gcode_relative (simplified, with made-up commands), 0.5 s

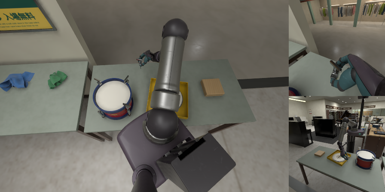R 597 -234 221, 20 58 -79, 94 -34 -1, 31, tips 16 23 124, 24 69 125, 6 69 125, -10 43 56, -22 42 51. Base. Head -33 63. Camera -4 118 1019, 37 -24 -90, -54 -84 0

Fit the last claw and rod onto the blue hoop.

G91 G1 X-28.8 Y89.0 Z75.7 A-0.1 B0.1 C23.8 S15.7
